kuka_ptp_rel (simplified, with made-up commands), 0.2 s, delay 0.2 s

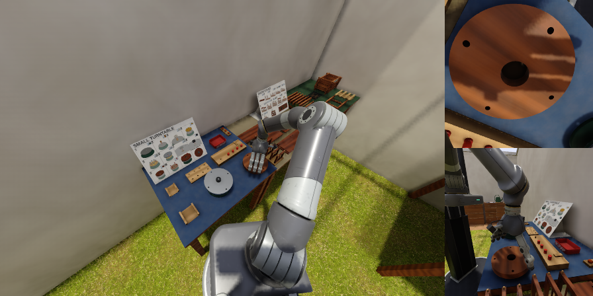R joints 35 55 29 91 -47 56 -166, 617 -139 874, -9 4 -100, -93 36 9, 152, tips 0 -113 162, 30 113 163, 0 112 163, -30 111 164. Torso joints 836. Base. Camera 18 150 1703, 66 -6 -75, -9 -100 0

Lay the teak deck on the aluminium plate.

PTP_REL {A1 -0.40, A2 1.62, A3 -0.59, A4 -0.69, A5 -0.28, A6 -1.14, A7 0.57}
SET_thumb({thumb_x 0.0, thumb_y 0.6, thumb_z -0.8})
SET_index({index_x 0.0, index_y 0.1, index_z -0.2})
SET_middle({middle_x 0.0, middle_y -2.1, middle_z 1.4})
SET_ring({ring_x 0.0, ring_y -0.4, ring_z 1.0})
